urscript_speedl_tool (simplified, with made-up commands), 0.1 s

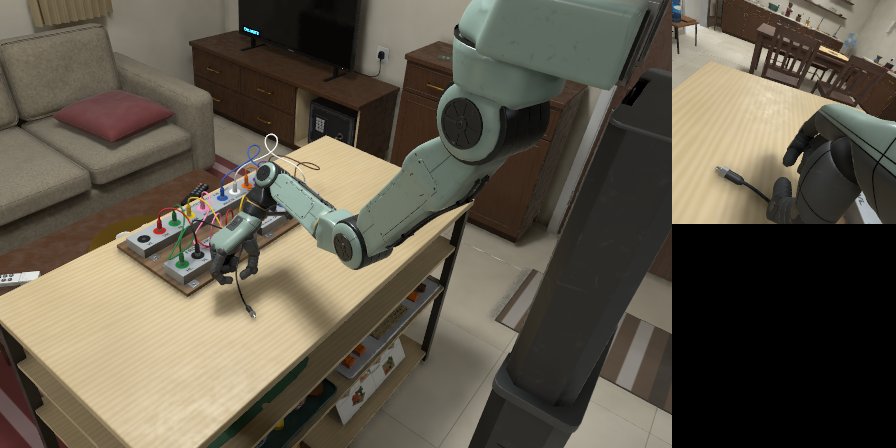R -162 878 966, 8 96 -26, -82 -9 -57, 8, tips 22 37 128, 24 75 130, 8 53 90, -13 48 80. Base. Camera 931, 5 58 81, 100 -9 0

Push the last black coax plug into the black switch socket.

speedl(in_tool([0.040, -0.012, 0.038, 0.06, 0.72, 0.11]), a=5)
rq_move(238)
set_thumb([0.000, 0.000, 0.000])
set_index([0.000, 0.000, 0.000])
set_middle([0.000, 0.000, 0.000])
set_ring([0.000, 0.000, 0.000])
set_base([0.000, 0.000, 0.00])
